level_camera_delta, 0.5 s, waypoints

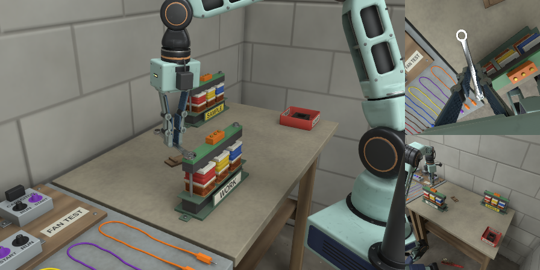R -69 358 799, -6 100 -1, 83 5 56, 13. Base. Camera 530, 0 40 91, 100 0 0

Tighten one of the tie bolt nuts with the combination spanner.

R540500513501535494487 B500500500
